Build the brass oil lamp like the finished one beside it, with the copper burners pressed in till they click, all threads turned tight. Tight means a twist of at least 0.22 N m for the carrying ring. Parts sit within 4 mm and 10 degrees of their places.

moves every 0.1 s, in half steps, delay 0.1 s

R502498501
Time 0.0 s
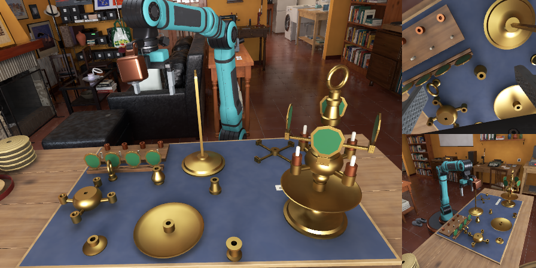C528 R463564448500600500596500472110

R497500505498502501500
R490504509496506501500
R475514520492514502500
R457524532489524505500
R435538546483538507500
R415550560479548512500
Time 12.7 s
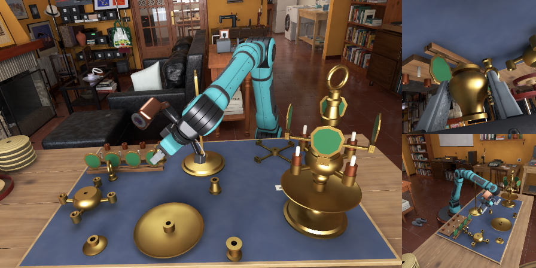C528 R464602419437570533454500411045

R555326523498498501500
R555326532
R554326540499498498500
R553328547
R554330554
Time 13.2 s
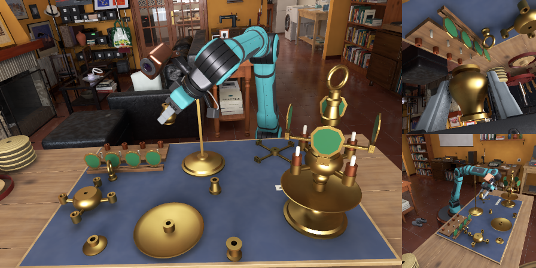C528 R473573421436570532456500410045

R556336560499498498500
R560348564
R564366572499496498500
R566402578500496500500
R561442579500494500500
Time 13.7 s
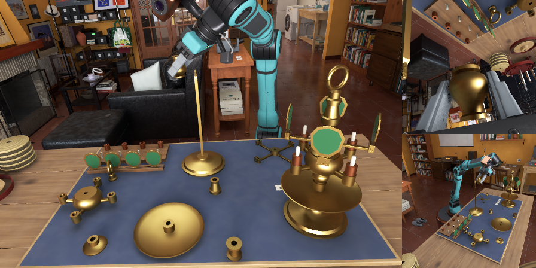C528 R485541433436571530457500410045

R554486572500494500500
R544518557
R529536536500496500500
R516538520
R507526509
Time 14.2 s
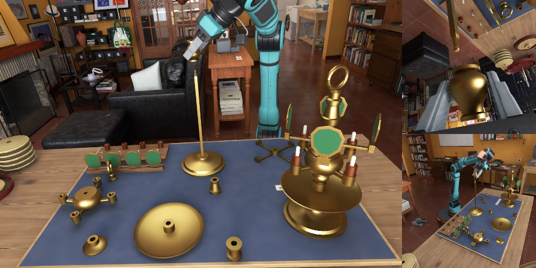C528 R494537445435571528460500408045

R504514505
hold
hold
hold
hold
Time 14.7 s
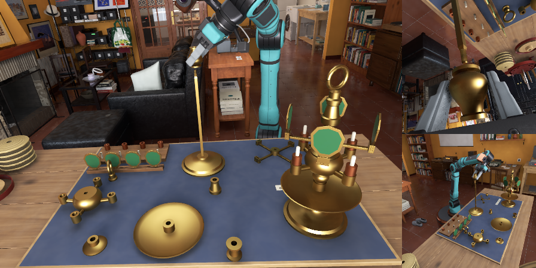C528 R495541446435571528461500408045

hold
hold
R500496503
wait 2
R498504504
R496512505
R495522506501500502500
R496530505
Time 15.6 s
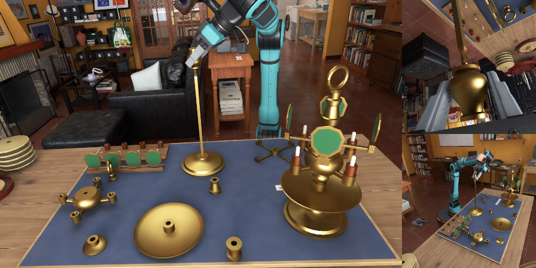C528 R494542446435571528460500408045

R501536504
R502542503
R504546502
R503556500
R501574502
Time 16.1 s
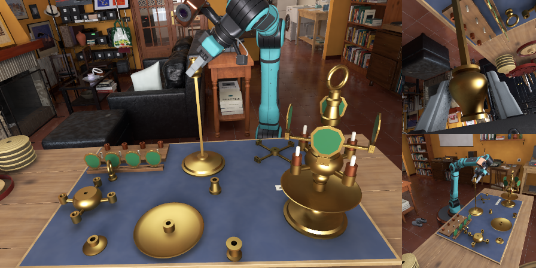C528 R494550446435570528461500408045

R500598503
R500614503
R502626503
R502632503
R502634503
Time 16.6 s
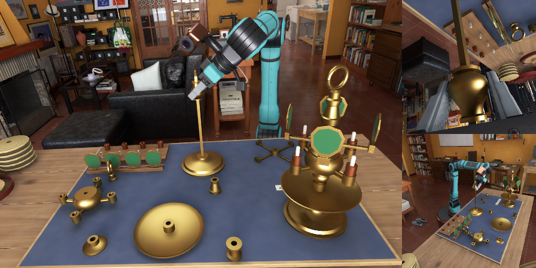C528 R494569446435570528461500408044

R502634503
R501634502
R501634502499500498490
R501634502499500498490
R504630502499500498490
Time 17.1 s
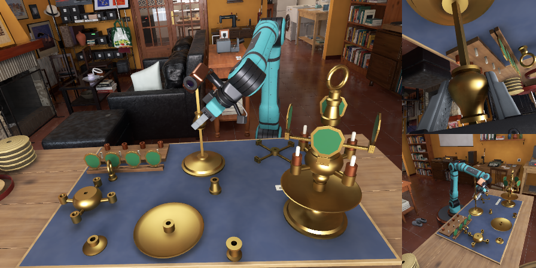C528 R494595446435570528460500408042

R504620502
R504600502
R502578503
R502554503
R501538502
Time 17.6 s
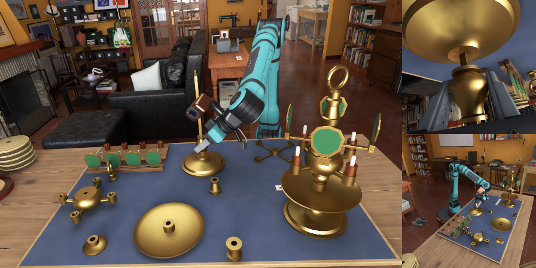C528 R494615446435571528460500408042

hold
R501510502
hold
hold
hold
R501498502500500500521
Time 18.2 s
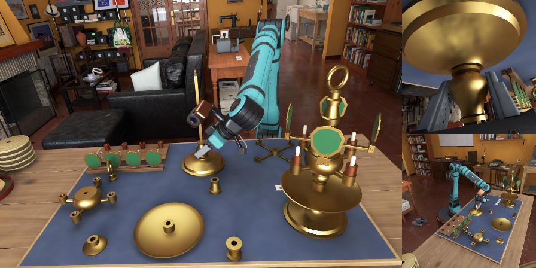C528 R494620446435571528460500408042

hold
hold
hold
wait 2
R509490498
R518478494
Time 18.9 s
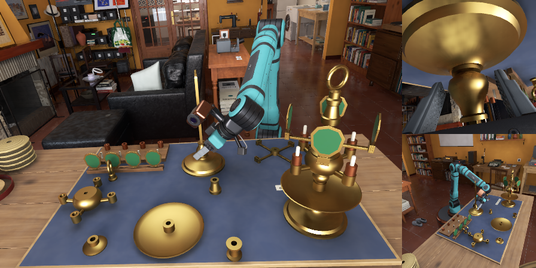C528 R494620446435571528460500408063

R536460487
R551442478
R561424458500492500500
R562414434501480502500
R543420399501460502500
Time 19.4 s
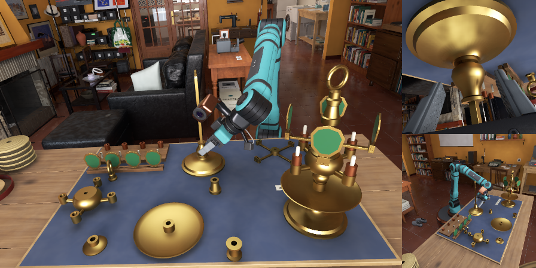C528 R500613443435571528461500408063

R516434367500442500500
R483464341500428500500
R457494327499418498493
R437520322497414499500
R422538326497412499500
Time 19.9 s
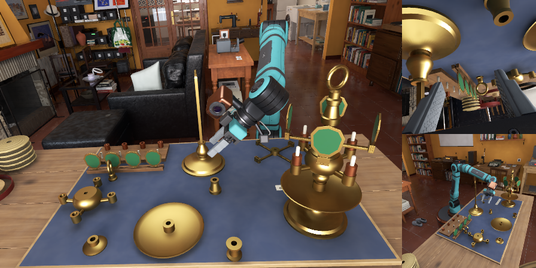C528 R503603419430571505494501400062

R414548333498412500500
R409556343498414500500
R414556362496424500500
R422552385496438502500
R440544417496458501500
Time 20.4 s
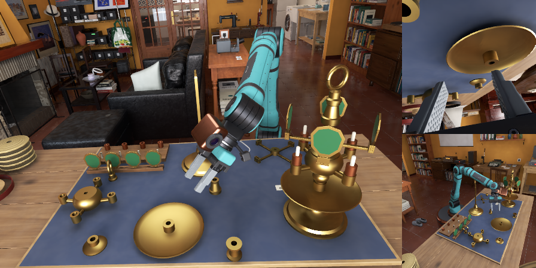C528 R488612388438572468547501412056

R458534445498474501500
R474520471
hold
hold
hold
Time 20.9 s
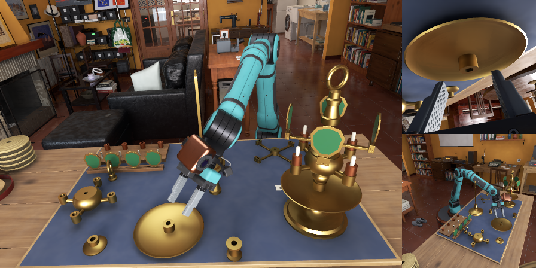C528 R480618377445571456562501422056

hold
R495504498
R490512493
R479526484
R471538476
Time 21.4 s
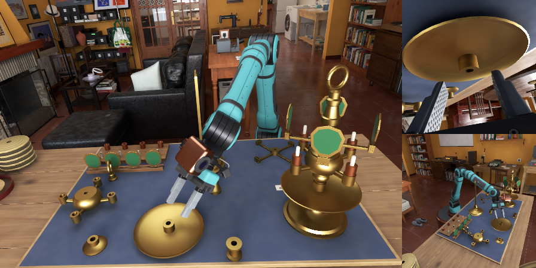C528 R479619376445571456563500422056

R466542474
R467540475
R473530482
R480524485500498500500
R489514491
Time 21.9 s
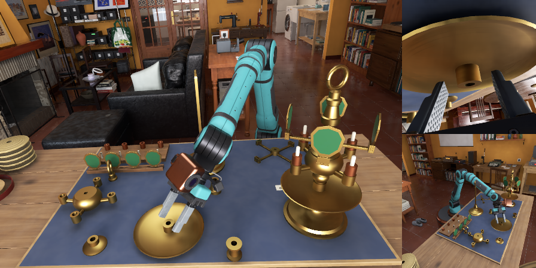C528 R473627372445571456563500422056

hold
hold
R500498500500500500460
R500496500500500500460
R502496501500500500460
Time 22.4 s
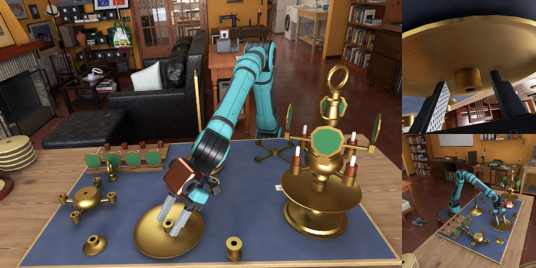C528 R472628371446571456563500423042

R502496501500500500469
hold
R501496503
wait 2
R501486503
R501472503
R503444503
R505416509
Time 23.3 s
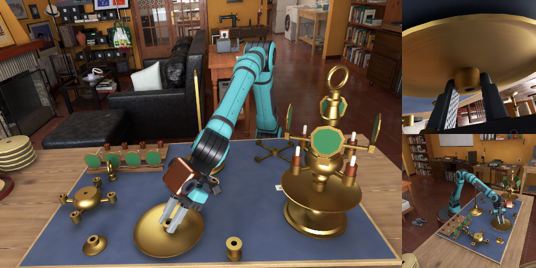C528 R471628371446571456563500423028

R509384519
R513358534
R517340549
R522334563
R524334572
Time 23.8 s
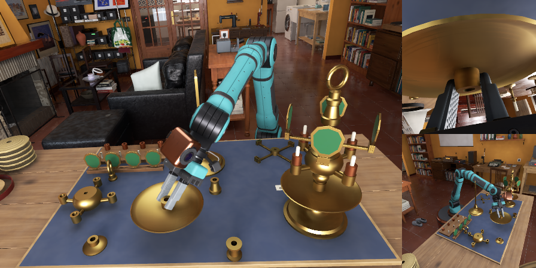C528 R473608374446572456563500423028

R527336580
R528338585
R529340587498502499500
R528342589
R529342592
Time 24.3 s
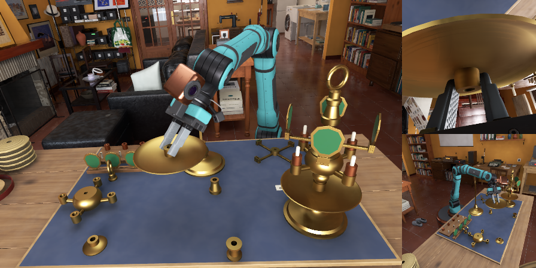C528 R477578388446571456563500423028

R529346596
R530348604
R535358612
R539368623
R544390636
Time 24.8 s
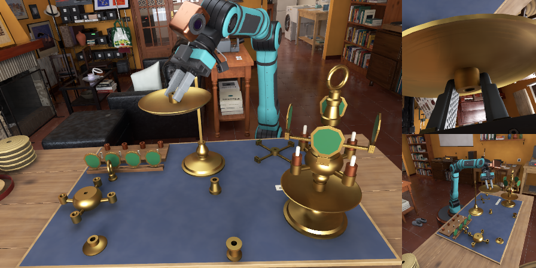C528 R482550406446571456563499422028

R548414647499498502500
R549446649
R548474645
R541500620
R531520589
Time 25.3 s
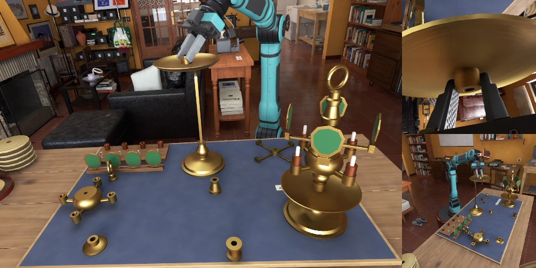C528 R490535432446571455563500423028

R519532553
R510534527
R506524511500498500500
hold
hold
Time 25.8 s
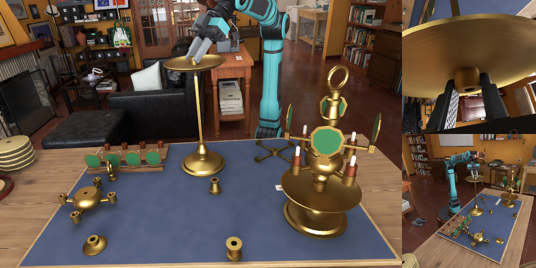C528 R494540443446571455564500423028

R503498504500500500500
hold
hold
R501504503
R501512503
R501524503
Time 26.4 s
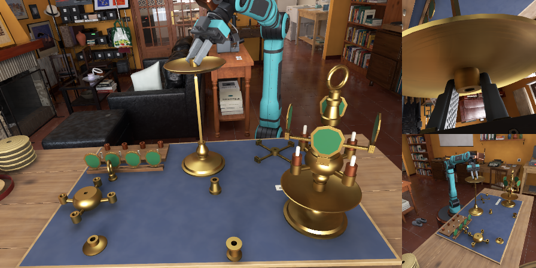C528 R494541443446571455564500423028

R503532504
R503536504
R503540504
R503544504
R501552503
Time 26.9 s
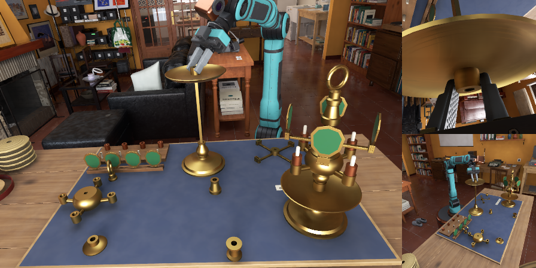C528 R494548443446571455564500423028

R501572503
R503592504
R503610504
R503620504
R503624504
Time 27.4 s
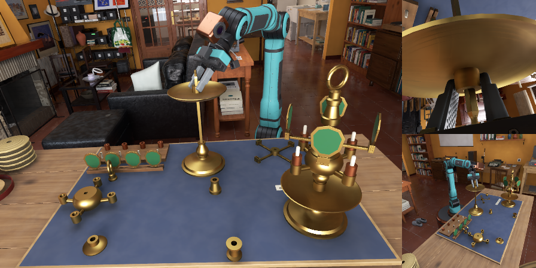C528 R494564443446571455564500423028

R504626502
R503626504
R503626504
R501620503
R501612503
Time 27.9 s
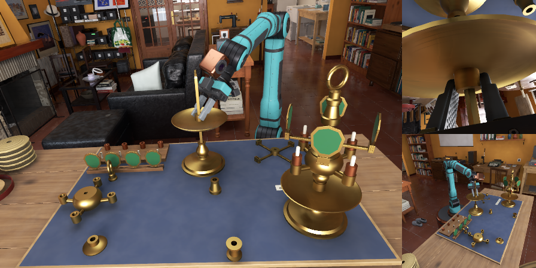C528 R494588443446571455564500423028

R501592503
R503570504
R503550504
R504534502
hold
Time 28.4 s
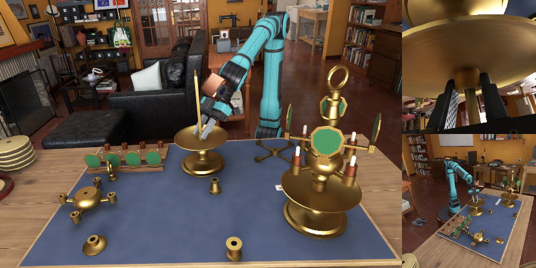C528 R494604444446571455564500423028

R504508502
hold
R501498503
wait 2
R501498503500500500521
hold
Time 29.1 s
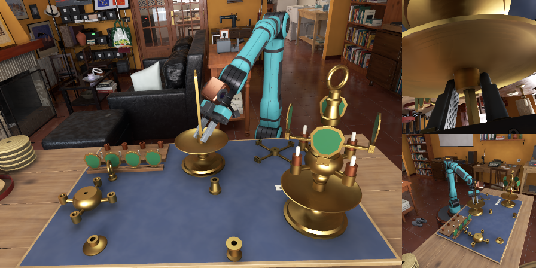C528 R494606443446571455564500423028

hold
hold
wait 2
R508490506
R515480511500500500515
R528462524
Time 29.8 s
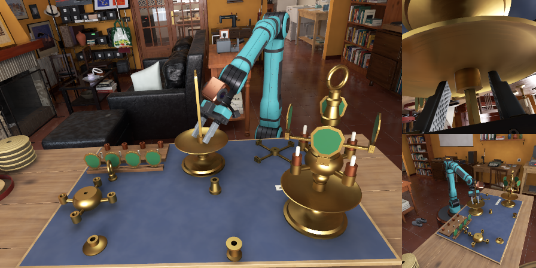C528 R495606444446571455564500423049

R542448533500498500500
R565440541500488500500
R586440543500474500500
R612448543500456500500
R633458542500440500500
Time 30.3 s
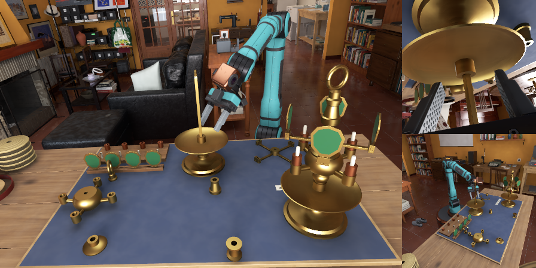C528 R505597450449571452569500428064

R651470543500428500500
R661484541500420500500
R670502540498418499500
R674518540499416499500
R678534537499414498500
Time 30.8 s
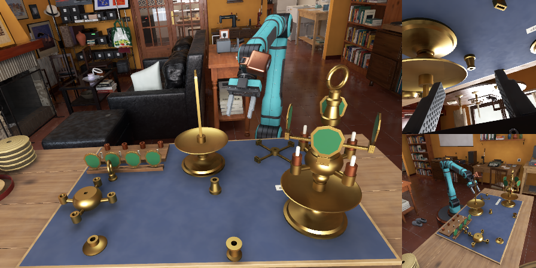C528 R533593457475571434594501465064

R677546532499414498500
R676560522501414497500
R669568513501414497500
R661576499501414498500
R650580490500416498500
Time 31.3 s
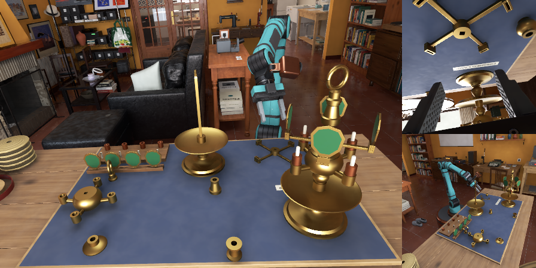C528 R564603462512571431598501518064

R632580482500426498500
R610574477500440498500
R579560480500458498500
R554544483501474498500
R529526488
